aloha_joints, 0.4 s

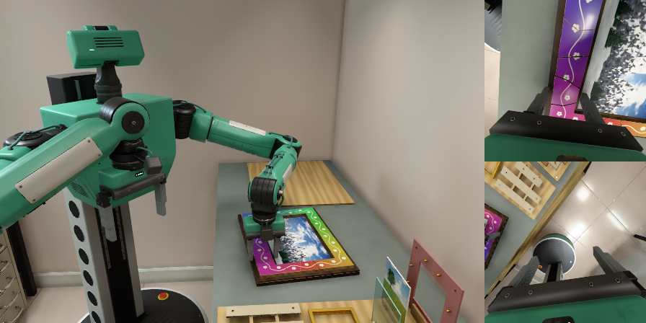R joints 85 49 -58 123 -77 115 -104, 448 -226 292, 0 -1 -100, 0 -100 1, 110. L joints 68 36 -81 110 73 -94 -153, 515 130 35, -3 3 -100, 70 71 0, 63. Torso joints 557. Base. Camera 981 -581 638, -57 75 -35, 80 60 -1
[1.194, 0.632, -1.408, 1.912, 1.281, -1.642, -2.672, 0.57, 1.478, 0.863, -1.016, 2.154, -1.347, 2.012, -1.819, 1.00, 0.557, 0.000, 0.000, 0.000]

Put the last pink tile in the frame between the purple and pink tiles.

[1.224, 0.646, -1.382, 1.957, 1.324, -1.683, -2.646, 0.73, 1.478, 0.863, -1.016, 2.154, -1.347, 2.012, -1.819, 1.00, 0.557, 0.000, 0.000, 0.000]
